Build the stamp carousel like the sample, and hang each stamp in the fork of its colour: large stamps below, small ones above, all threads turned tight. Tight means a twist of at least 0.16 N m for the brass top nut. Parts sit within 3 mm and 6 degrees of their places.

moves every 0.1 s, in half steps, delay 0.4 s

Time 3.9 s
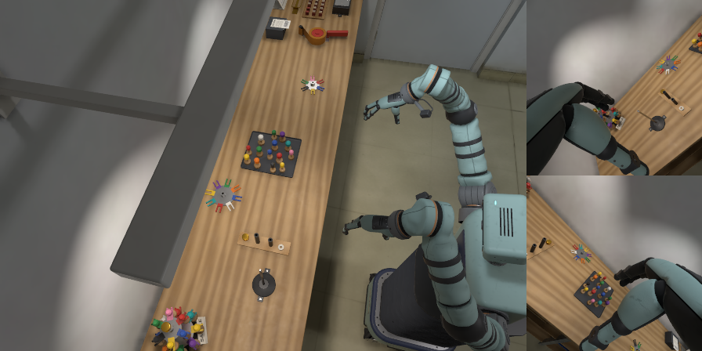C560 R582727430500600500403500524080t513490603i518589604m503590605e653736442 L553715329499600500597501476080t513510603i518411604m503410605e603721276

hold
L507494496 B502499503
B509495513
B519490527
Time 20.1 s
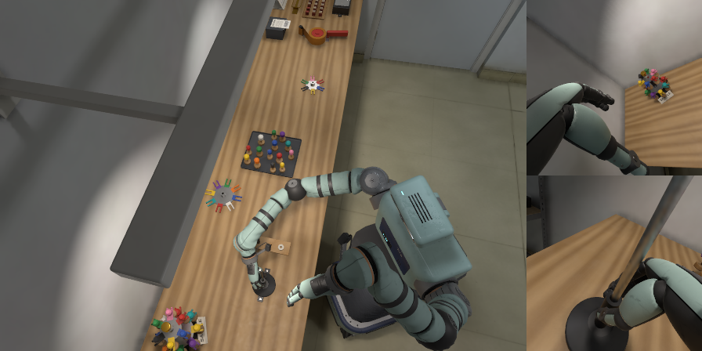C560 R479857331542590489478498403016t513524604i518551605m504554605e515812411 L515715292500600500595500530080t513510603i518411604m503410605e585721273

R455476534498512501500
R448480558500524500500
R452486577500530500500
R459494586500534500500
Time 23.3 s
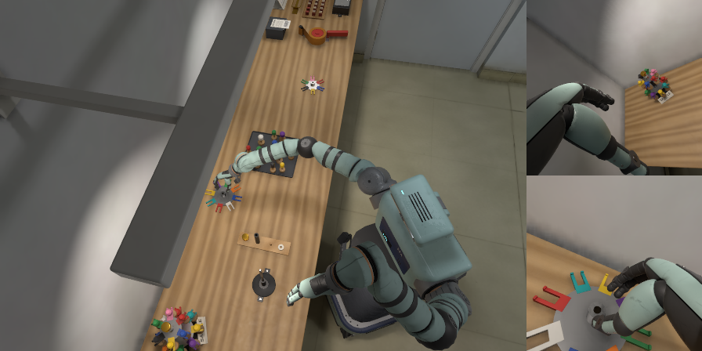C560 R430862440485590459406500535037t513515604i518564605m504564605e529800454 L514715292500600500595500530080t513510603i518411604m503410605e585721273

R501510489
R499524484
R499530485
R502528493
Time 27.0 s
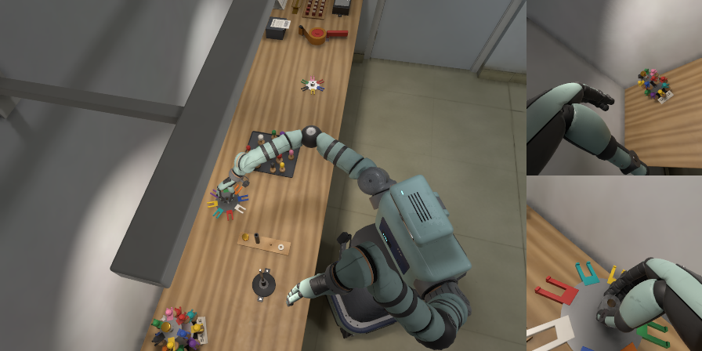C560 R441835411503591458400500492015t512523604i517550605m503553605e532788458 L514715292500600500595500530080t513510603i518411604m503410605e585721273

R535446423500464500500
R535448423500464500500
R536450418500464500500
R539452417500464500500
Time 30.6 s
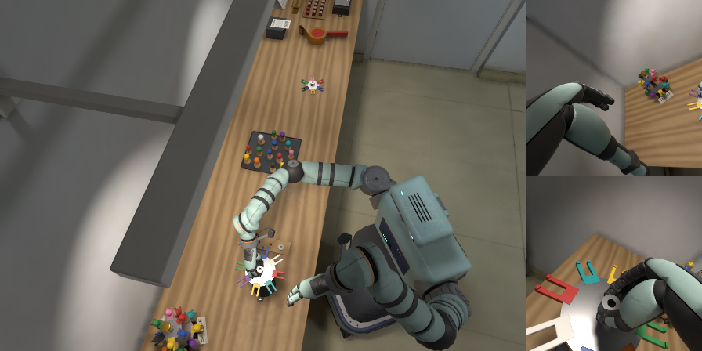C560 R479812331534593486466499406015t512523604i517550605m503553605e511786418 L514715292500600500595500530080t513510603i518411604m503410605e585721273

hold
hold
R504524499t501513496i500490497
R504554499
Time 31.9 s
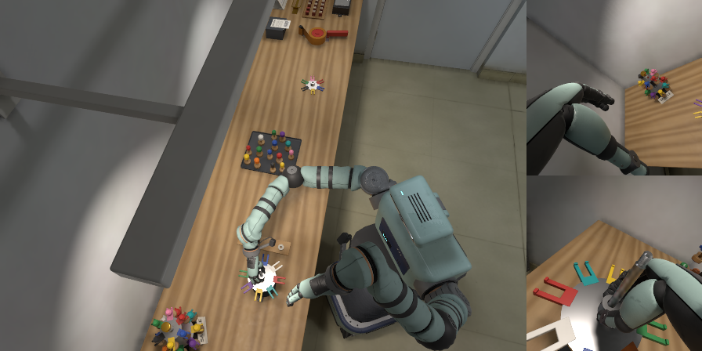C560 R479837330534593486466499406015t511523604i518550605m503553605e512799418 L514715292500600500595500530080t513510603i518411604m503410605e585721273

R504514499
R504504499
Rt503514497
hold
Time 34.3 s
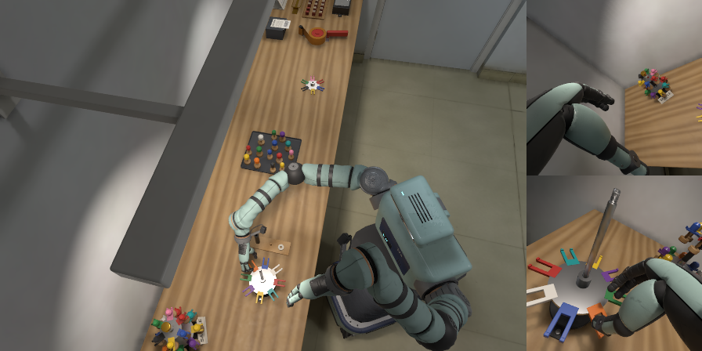C560 R469840348532594488465500406037t513514604i517564605m503564605e515801426 L514715292500600500595500530080t513510603i518411604m503410605e585721273

R506506555
R505502528
R504500507
R501496497501500502500
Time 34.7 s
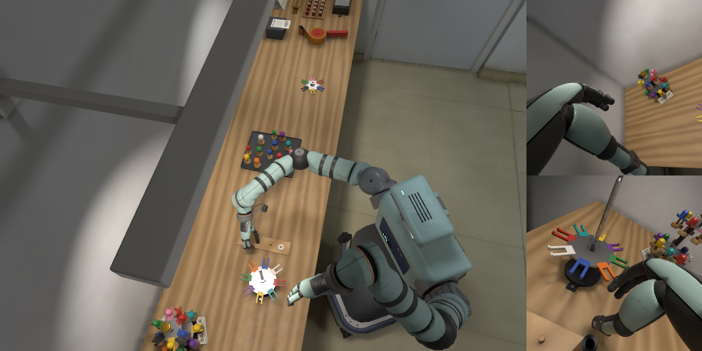C560 R470843371529595489465500406037t513514604i517564605m503564605e521800442 L515715292500600500595500530080t513510603i518411604m503410605e585721273

hold
R504496499
hold
R504498499t500503500i500498500m501498500
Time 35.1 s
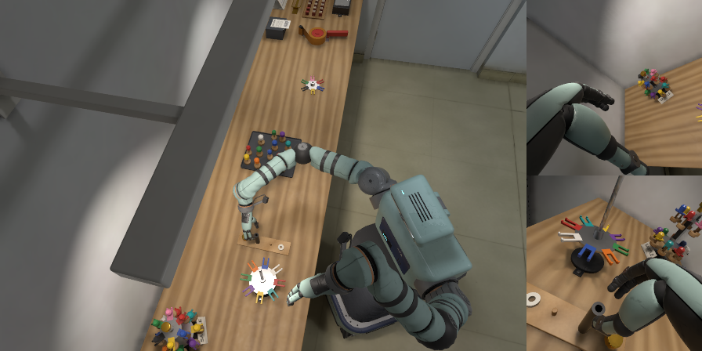C560 R470844379529595490465501406037t513514604i517564605m503564605e524800446 L515715292500600500595500530080t513510603i518411604m503410605e585721273

R507516496t500504500m501499500
R511536494499500498500t500502500m500499500
R509540497t500504500i500498500m500499500
R506534498t501509498i500494499m500497499
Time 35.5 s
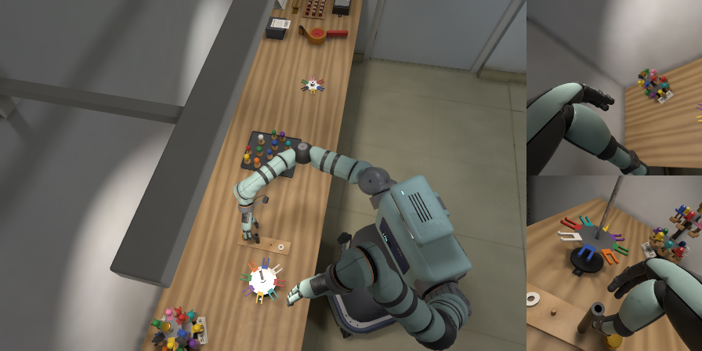C560 R470844378529595490465500406037t513514604i517564605m503564605e524800447 L514715292500600500595500530080t513510603i518411604m503410605e585721273

R504518499t500499500i501500500m500499500
Rm500500501
Ri500503501m500501501
hold
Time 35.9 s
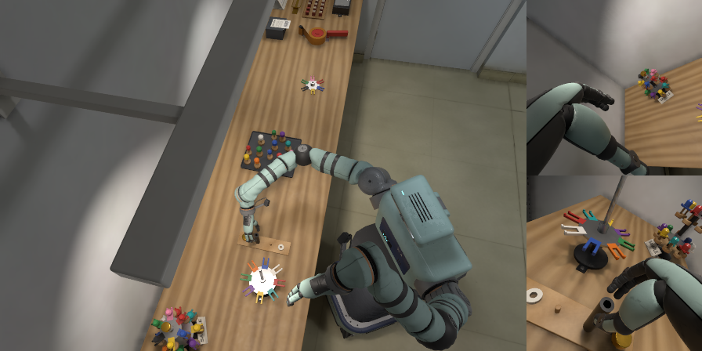C560 R471851378530595489465500406032t513517604i517561605m503562605e524804446 L514715292500600500595500530080t513510603i518411604m503410605e585721273

hold
R502498499
Rt500505500i500494500m500495500
hold
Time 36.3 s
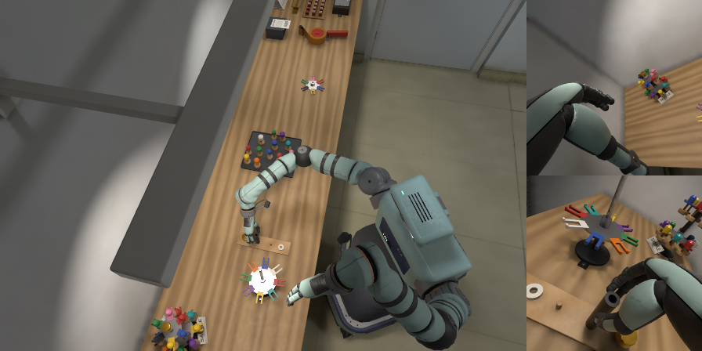C560 R471853378530595489465500406032t513517604i518561605m503562605e524805446 L515715292500600500595500530080t513510603i518411604m503410605e585721273

Rt500505500i500493500m500495500
Rt500504500i500494500m500495500
Rt500504500i500494500m500495500
Rt500504500i500493500m500495500
Rt500504500i500493499m500495500
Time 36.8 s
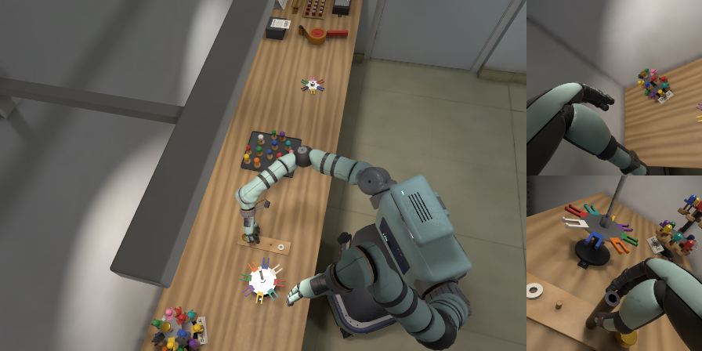C560 R471854378530595489465500406025t513520604i518557606m503558605e524805446 L514715292500600500595500530080t513510603i518411604m503410605e585721273

Rt500499500i500499499m500495500
Rt500503499i500496498m500499499
Rt501509498i500493498m500499499
Rt501514497i499492498m500499499
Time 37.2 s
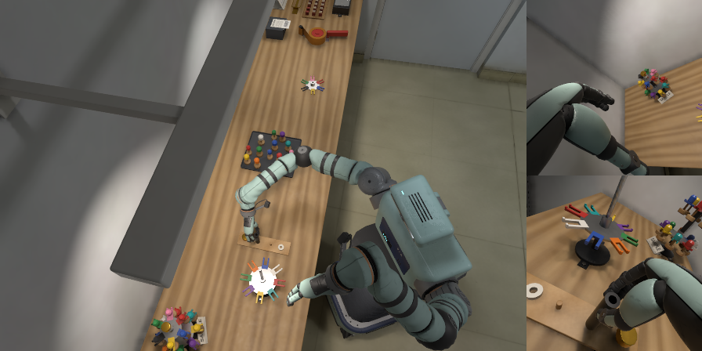C560 R471854378530595489465500406014t513524605i518550606m503552606e524805446 L514715292500600500595500530080t513510603i518411604m503410605e585721273

Rt501511497i499494498m500498499
R504486499i499493498m500497499
R504468499
R503444495i500492497
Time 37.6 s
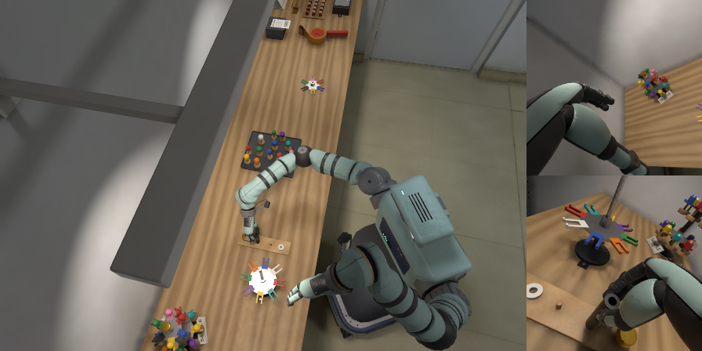C560 R471854378530595489465500406013t513523605i518549605m503551605e524805446 L514715292500600500595500530080t513510603i518411604m503410605e585721273

R505420490
R506408481t501511497i499491497m500496498
R508406468t501513496
R508408461501500502500
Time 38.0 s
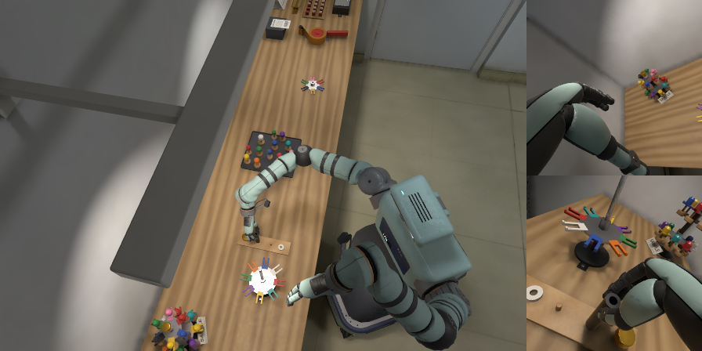C560 R471851378530595489465500406012t513525604i518549606m503551605e524804446 L514715292500600500595500530080t513510603i518411604m503410605e585721273

R510408454
R510410450
R511414446e479458463
R510418442
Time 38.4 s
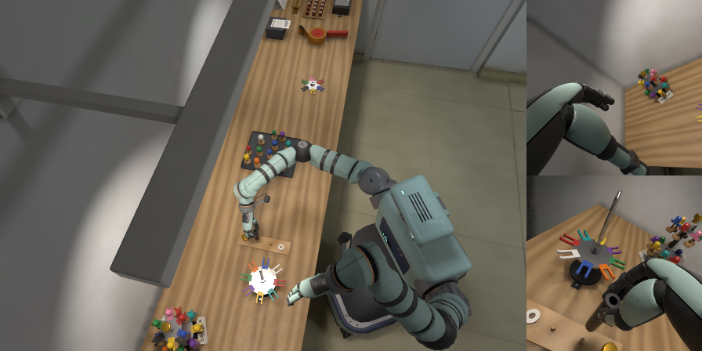C560 R472833374529595489465500406012t513525604i518548606m503550605e523795446 L515715292500600500595500530080t513510603i518411604m503410605e585721273

R512420437
R513426432
R514430428501500502500
R514440423
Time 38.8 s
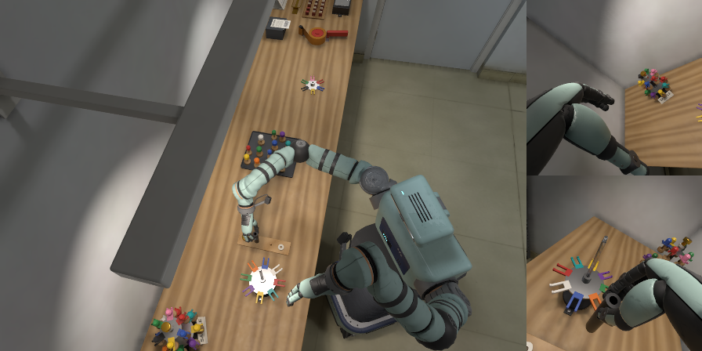C560 R474814363529595490465500406012t513525604i517549606m503551605e519786440 L514715292500600500595500530080t513510603i518411604m503410605e585721273

R515454419
R514470428
R512486441
R509496463
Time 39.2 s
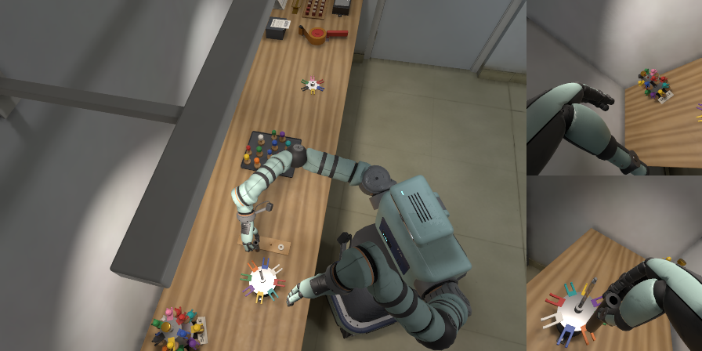C560 R476798348528595490465501406012t513525604i517549606m503551605e515778428 L514715292500600500595500530080t513510603i518411604m503410605e585721273

R506496485
hold
hold
R503498501
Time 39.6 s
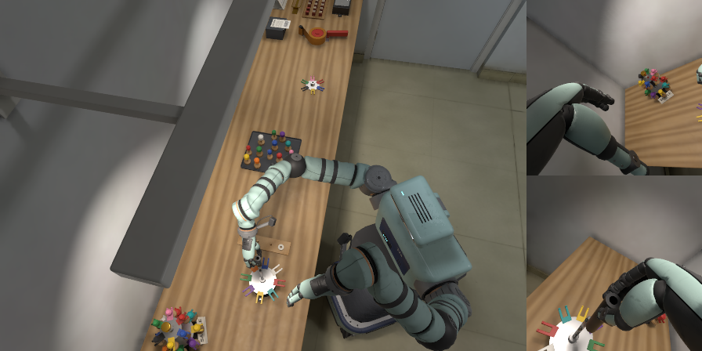C560 R478791332528595491465501406012t513525604i517549606m503551605e512774414 L515715292500600500595500530080t513510603i518411604m503410605e585721273

hold
hold
R502498499
hold
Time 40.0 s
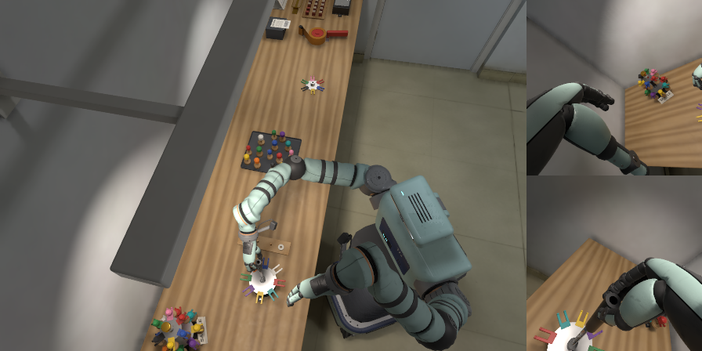C560 R478791331528595490465501406012t513525604i517549606m503551605e512774414 L515715292500600500595500530080t513510603i518411604m503410605e585721273

hold
R503498501
R503502501496500501500
R504506501494500500500
R504508501495500497500
R503508501497500497500
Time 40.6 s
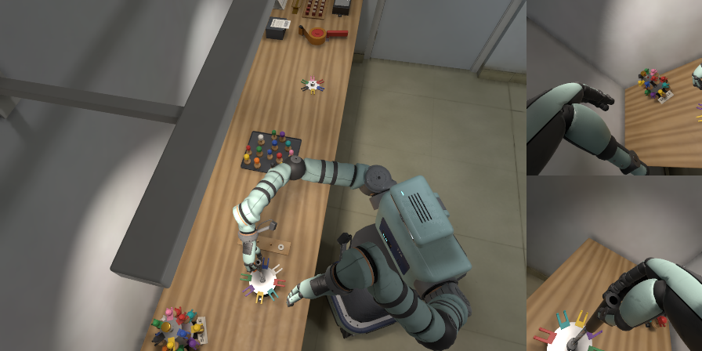C560 R478791331528595490465501406012t513525604i517549606m503551605e512774414 L515715292500600500595500530080t513510603i518411604m503410605e585721273

R503508501
R504506499
R504508499
R503508501
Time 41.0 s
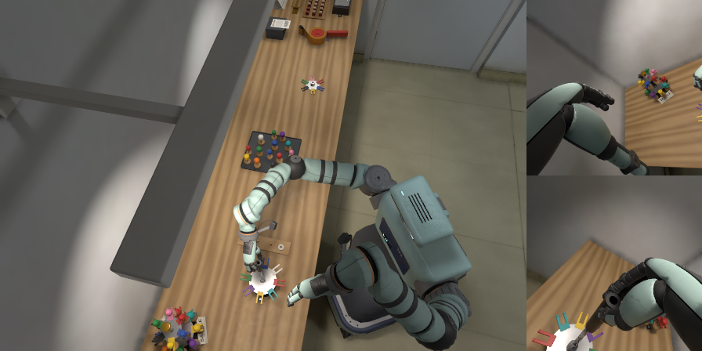C560 R478793331529595487465498406012t513525604i517549606m503551605e512776416 L515715292500600500595500530080t513510603i518411604m503410605e585721273

R503508501
R502508499
R502508499
R504508501
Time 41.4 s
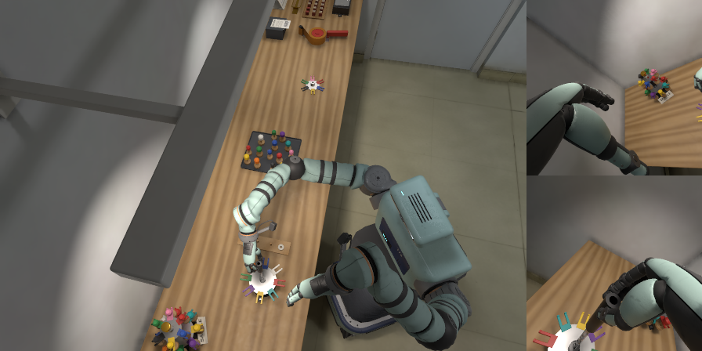C560 R478796331529595487465498406012t513525604i517549606m503551605e512778416 L515715292500600500595500530080t513510603i518411604m503410605e585721273

R504508501
R502506499
R502502499
hold
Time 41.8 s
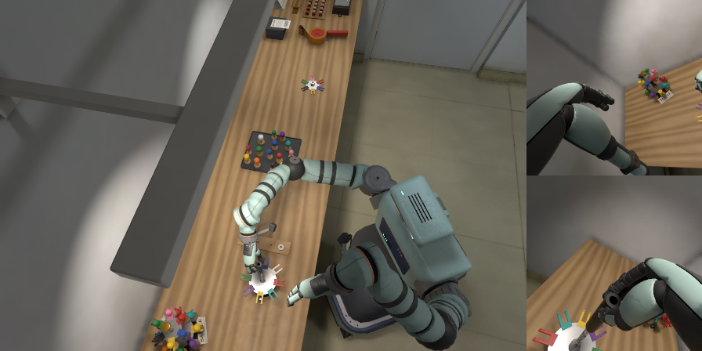C560 R478798331529595486465497406012t513525604i517549606m503551605e512779417 L515715292500600500595500530080t513510603i518411604m503410605e585721273

hold
hold
hold
hold
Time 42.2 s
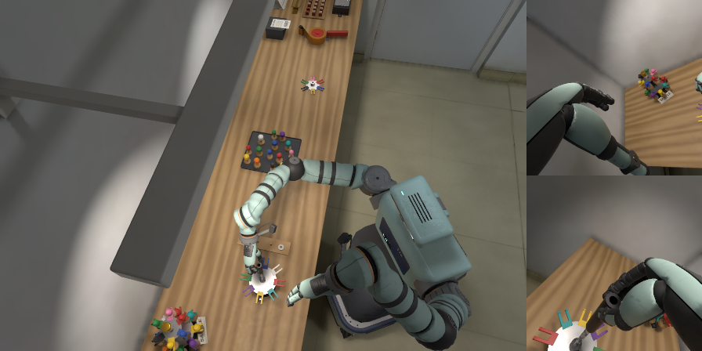C560 R478800331529595486465497406012t513525604i517549606m503551605e512780417 L515715292500600500595500530080t513510603i518411604m503410605e585721273

R504496501
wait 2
R502526499
R502558499e500530506
R502572499e500538506
R503574501e499542504
R504566501e501540502
R504554499e502532499
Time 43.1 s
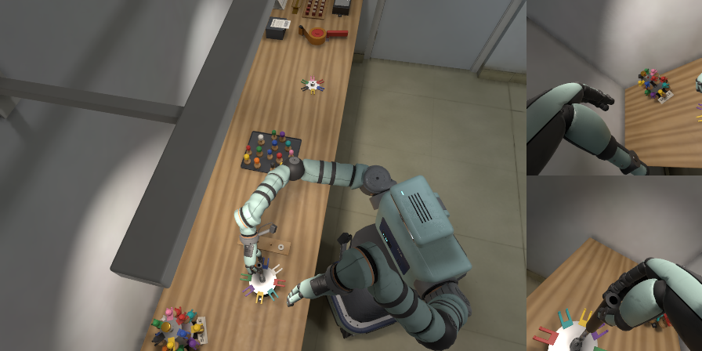C560 R478805331529595486465498406012t513525604i517549606m503551605e512783418 L515715292500600500595500530080t513510603i518411604m503410605e585721273

R502540499500500500500
R502532499
R502524499
R503516501
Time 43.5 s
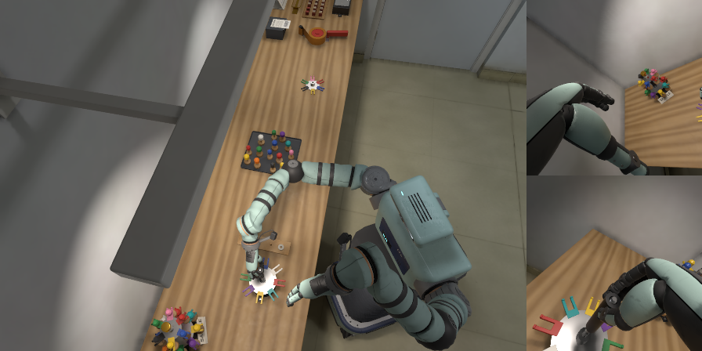C560 R478820331529595486465497406012t513525604i517549606m503551605e512791419 L514715292500600500595500530080t513510603i518411604m503410605e585721273

R503506501
hold
hold
Rt500506498i500495498m501498499
